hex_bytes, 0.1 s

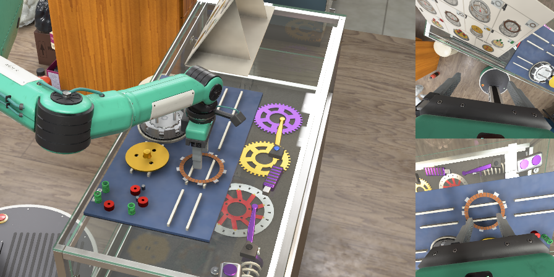R 5 1109 1242, 0 100 0, -23 0 -97, 55. L -61 865 1790, 0 100 0, 0 0 -100, 110. Base. Camera 1170, 1 65 76, 100 -2 0

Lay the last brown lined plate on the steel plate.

804802826800800800812800800800800800800000800800800
